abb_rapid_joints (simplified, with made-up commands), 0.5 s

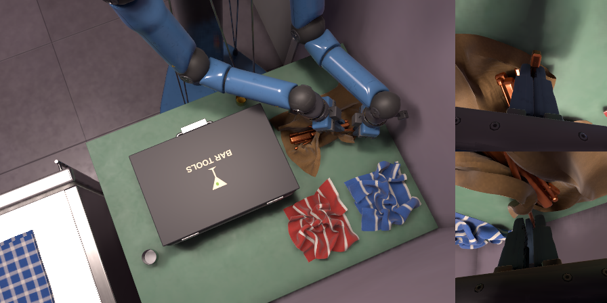R joints -49 16 83 8 -60 -15, 454 250 78, 33 55 -77, -88 47 -4, 13. L joints 14 10 96 2 -105 -132, 489 311 48, 2 -3 -100, 88 -47 4, 5. Torso joints 687. Base. Camera 674 -210 1339, -21 8 -97, 37 93 0
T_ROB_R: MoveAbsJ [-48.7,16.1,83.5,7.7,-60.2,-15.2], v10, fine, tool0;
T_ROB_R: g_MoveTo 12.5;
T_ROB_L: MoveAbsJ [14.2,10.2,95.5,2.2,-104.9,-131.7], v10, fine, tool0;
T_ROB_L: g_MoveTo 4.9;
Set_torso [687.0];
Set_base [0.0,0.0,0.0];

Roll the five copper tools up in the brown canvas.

T_ROB_R: MoveAbsJ [-48.9,18.3,79.8,7.7,-58.7,-15.2], v30, fine, tool0;
T_ROB_L: MoveAbsJ [14.3,10.3,95.4,2.4,-105.1,-131.7], v10, fine, tool0;
T_ROB_L: g_MoveTo 0.2;
Set_base [0.2,0.0,0.0];
